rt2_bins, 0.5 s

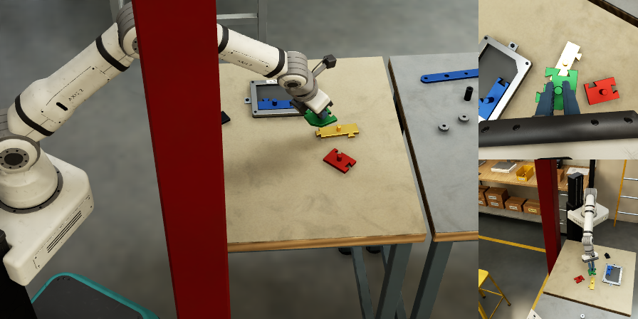R 597 -502 101, 43 -16 -89, -36 -93 0, 12. Base. Camera -724 -1061 1517, 57 35 -75, 50 -86 -2

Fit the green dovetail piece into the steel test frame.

0 153 152 126 130 128 199 255 128 128 128
